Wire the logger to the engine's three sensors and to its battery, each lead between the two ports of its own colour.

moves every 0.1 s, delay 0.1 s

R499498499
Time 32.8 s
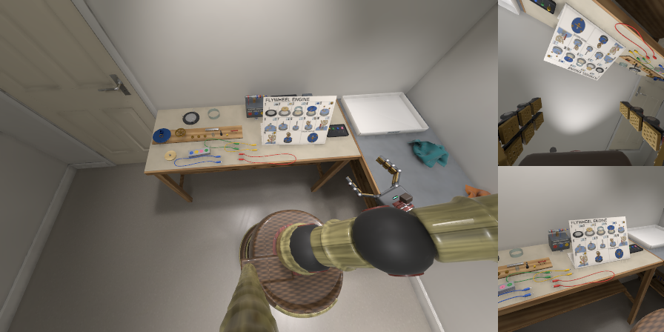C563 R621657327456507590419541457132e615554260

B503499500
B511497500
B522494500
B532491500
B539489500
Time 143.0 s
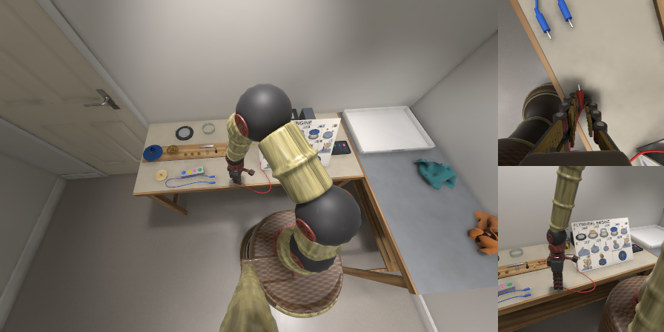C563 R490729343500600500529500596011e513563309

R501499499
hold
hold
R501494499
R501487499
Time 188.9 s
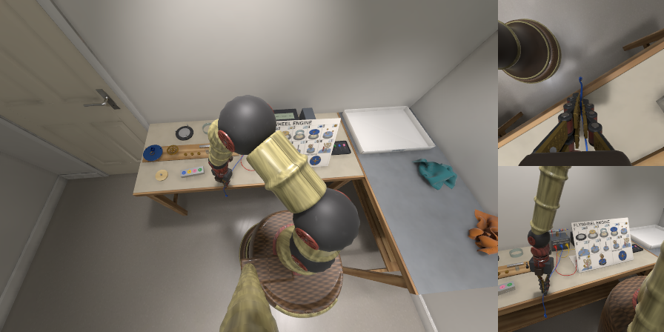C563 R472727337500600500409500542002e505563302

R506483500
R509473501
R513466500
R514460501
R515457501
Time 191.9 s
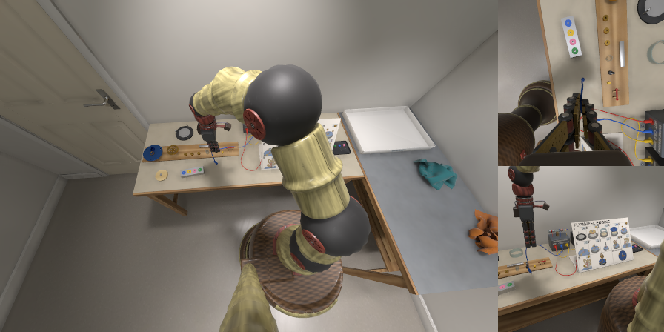C563 R464676364500600500498500600002e518546295

hold
hold
hold
hold
hold
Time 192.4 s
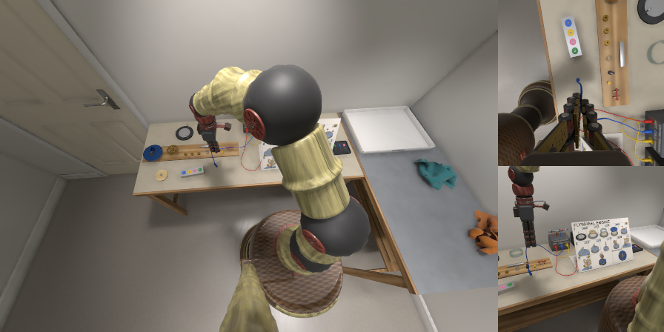C563 R464676364500600500498500600002e518546295

hold
hold
hold
hold
hold
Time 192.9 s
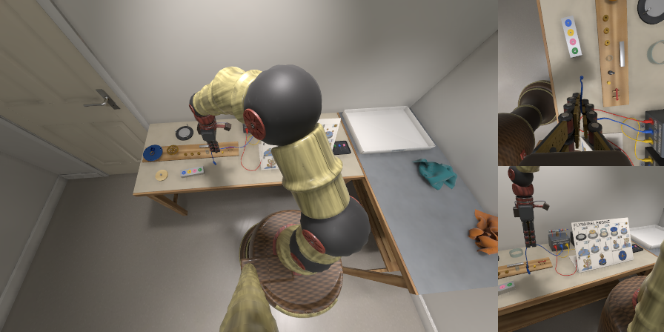C563 R464676364500600500498500600002e518546295

hold
hold
hold
hold
hold
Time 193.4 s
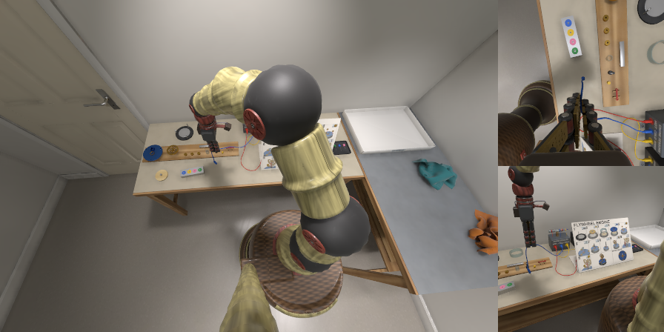C563 R464676364500600500498500600002e518546295

hold
hold
hold
hold
hold
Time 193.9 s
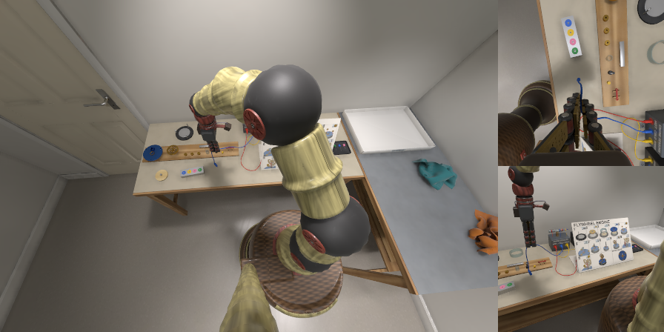C563 R464676364500600500498500600002e518546295

hold
hold
hold
hold
hold
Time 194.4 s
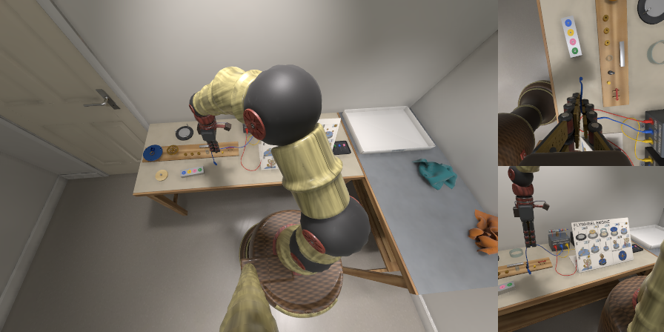C563 R464676364500600500498500600002e518546295

hold
hold
hold
hold
hold
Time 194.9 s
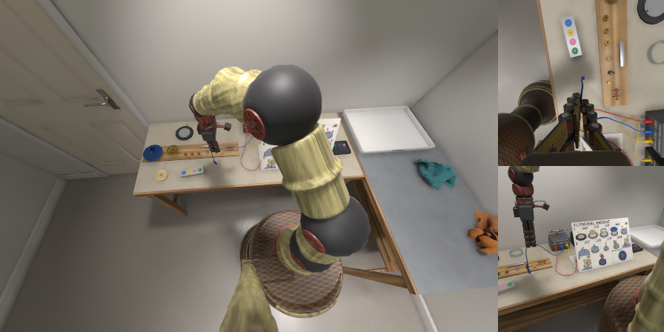C563 R464676364500600500498500600002e518546295

hold
hold
hold
hold
hold
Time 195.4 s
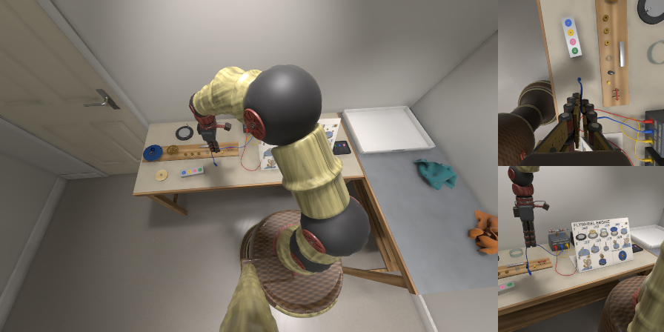C563 R464676364500600500498500600002e518546295

hold
hold
hold
hold
hold
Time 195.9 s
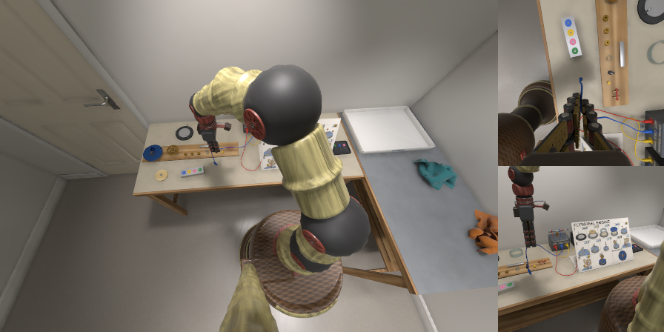C563 R464676364500600500498500600002e518546295

hold
hold
hold
hold
hold
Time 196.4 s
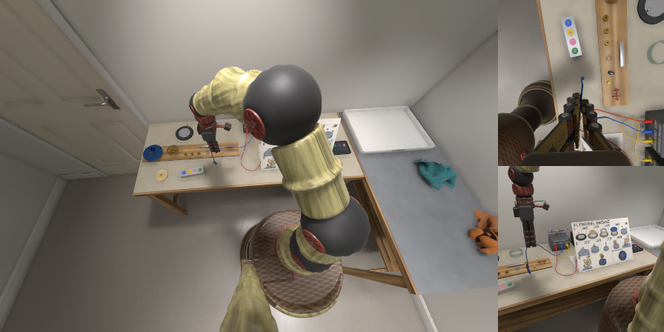C563 R464676364500600500498500600002e518546295

hold
hold
hold
hold
hold
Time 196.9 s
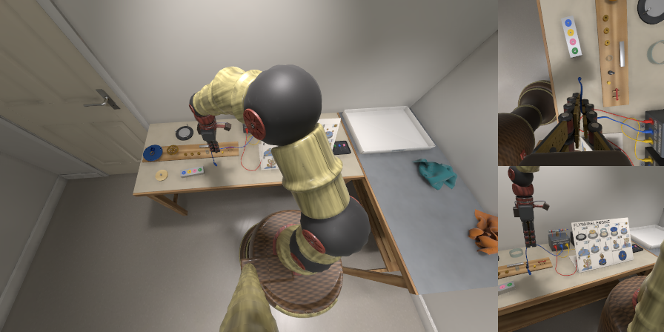C563 R464676364500600500498500600002e518546295

hold
hold
hold
hold
hold
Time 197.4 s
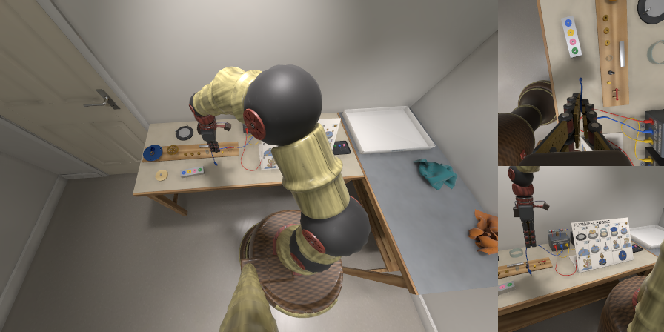C563 R464676364500600500498500600002e518546295

hold
R502505499
R503514499
R508525499
R515529499
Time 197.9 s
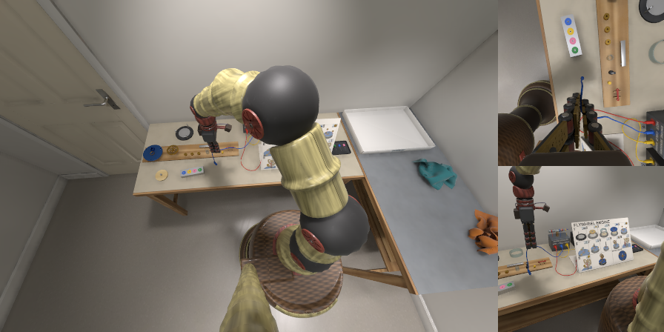C563 R465681364500600500498500600002e516548298

R528525498
R538516497
R543509496501501500500
R544508495
R541513496500501499500
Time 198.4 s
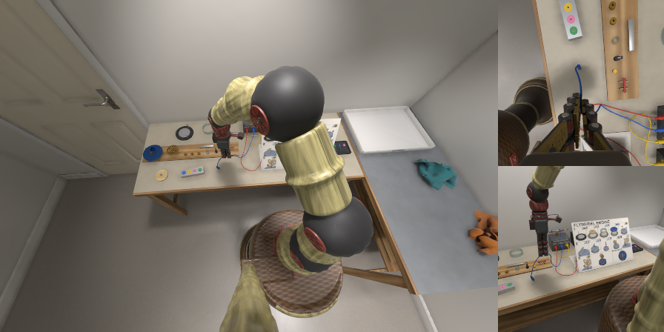C563 R481692363499600500499500600002e523548298

R539519497500501499500
R535525498500502499500
R532528497
R528532497
R524535497501501500500
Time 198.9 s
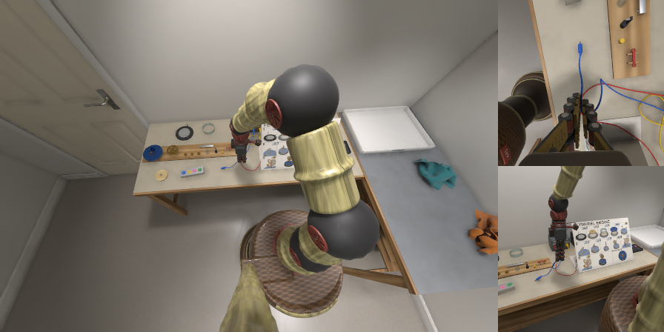C563 R500706362500600499501501600002e527552304

R518536497501502500500
R513533498
R509528499
R507522498
R505515498
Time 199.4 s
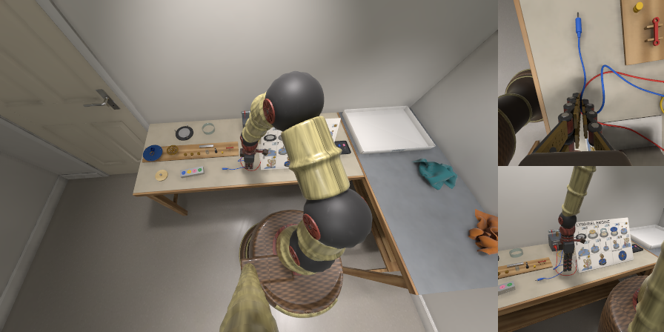C563 R506722361500600500503500600002e526561313

R504510499500500500514
hold
hold
hold
hold
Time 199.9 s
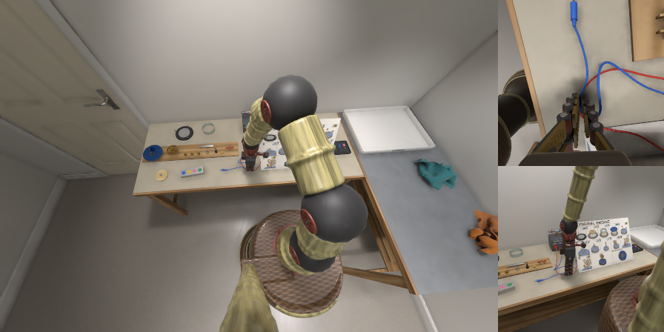C563 R508726361500600499503501600010e526563315

R501499499
R501498499
R501495499
R500490499501500500510
R497487499
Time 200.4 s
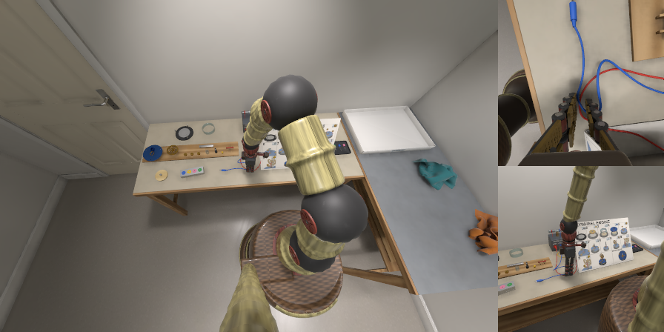C563 R508725360500600500503500600016e526562314

R494486499
R495490499
hold
hold
hold
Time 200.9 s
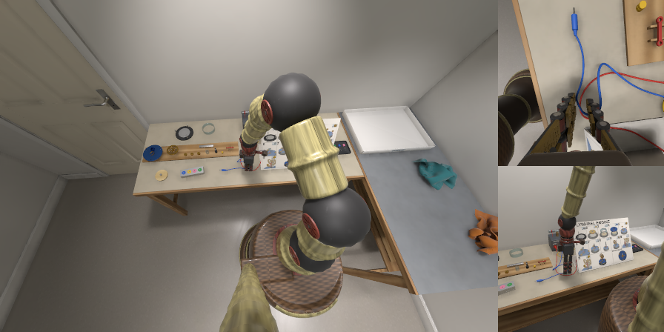C563 R505721361500600500502500600026e526560312

hold
hold
R492495499500501500500
R480492498500502500500
R463489497500504500500
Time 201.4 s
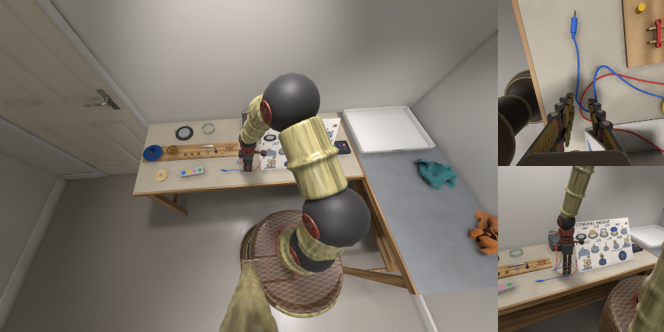C563 R501720360500600500504500600026e523560311

R451489496500506500500
R446493496500508501500
R449500495499508501500
R459507496499505501500
R470512497500503501500
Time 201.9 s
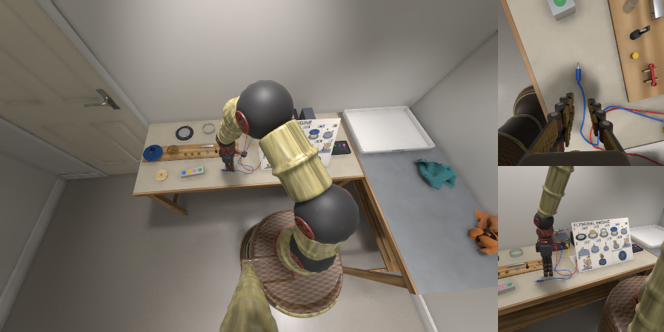C563 R477719359501600500516500599026e511563310

R484514498500501501500
R494512499
R500507498
R501501499
hold
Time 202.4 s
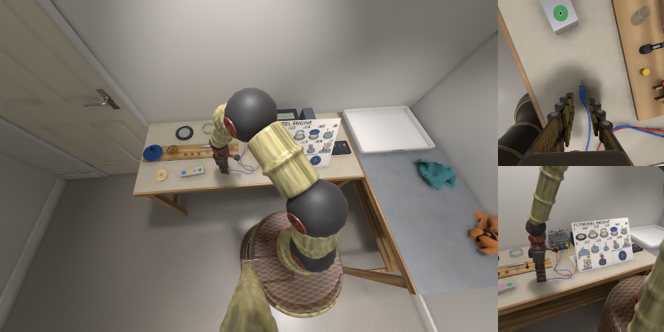C563 R472724359500600500516500599026e507567311

hold
hold
R500500500
R500502501
R499504501
R500504501
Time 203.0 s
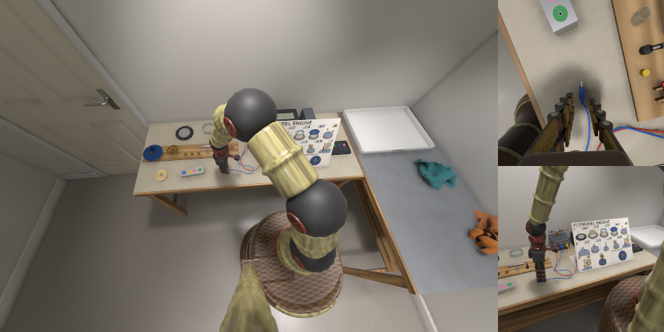C563 R471725359500600500516500599026e506568312

R500504500
R501503500
R501503499
R501504499
R501504499
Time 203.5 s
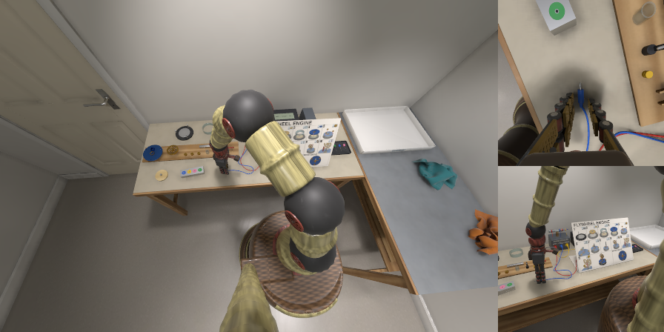C563 R471728360500600500516500599026e505570314

R500504499
hold
R501498499
hold
hold
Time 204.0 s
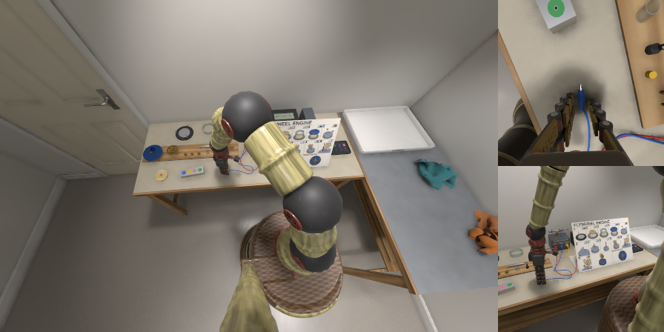C563 R471730360500600500516500599026e505571314

hold
hold
hold
R500498500500501500474
hold
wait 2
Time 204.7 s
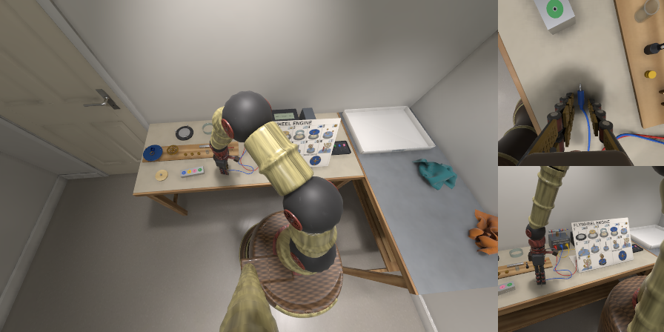C563 R471730360500600500517500598026e505571314

hold
hold
hold
hold
hold
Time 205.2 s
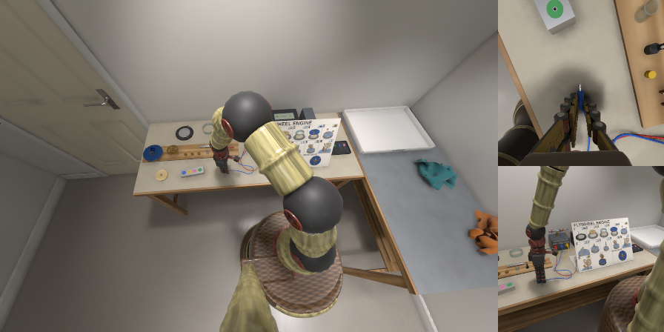C563 R471730360500600500517500599011e505571314

hold
hold
hold
R501497499
R501491499
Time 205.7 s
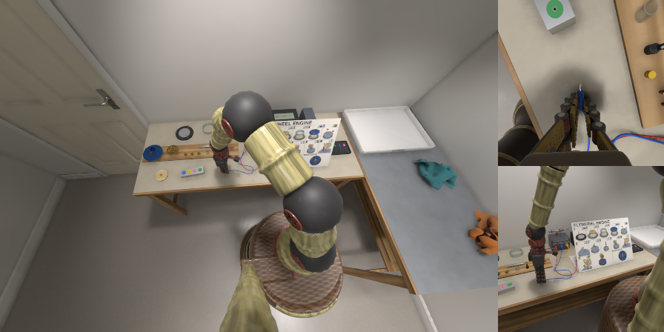C563 R471730360500600500517500599010e505571314

R501483499
R501472499
R502466498
R501465499
R501470499
